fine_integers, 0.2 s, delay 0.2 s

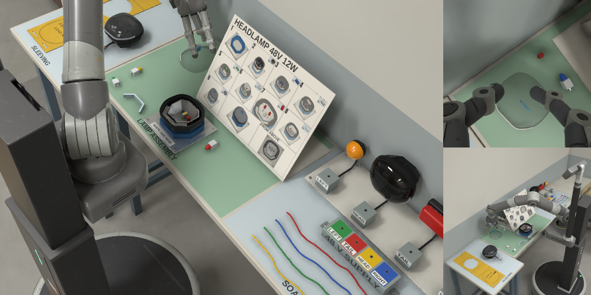R 663 286 110, 26 -29 -92, -68 -73 3, 36, tips 0 -31 176, 30 125 157, 0 29 178, -30 124 157. Camera -305 -864 1322, 43 47 -77, 75 -66 1
66340,28577,11038,27224,-10546,5315,3615,0,-3075,17595,3034,12486,15689,0,2871,17813,-3034,12449,15685

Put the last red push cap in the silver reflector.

68121,25853,8749,24964,-14012,5104,3641,0,-3077,17563,3034,12427,15734,0,2867,17780,-3034,12454,15679
